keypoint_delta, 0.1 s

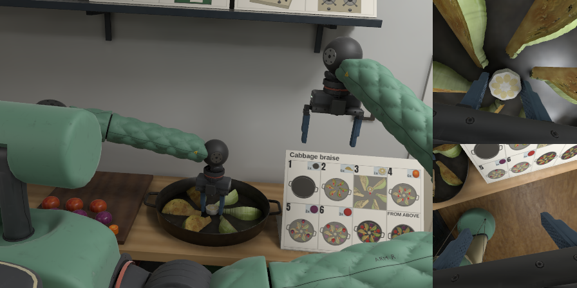R 300 326 915, 0 100 0, 100 0 -9, 110. L 21 683 1153, 0 100 0, 97 0 -24, 51. Camera 705, 2 36 93, 100 -5 0

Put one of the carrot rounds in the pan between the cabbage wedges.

R500500500 L499481500499500500499499500
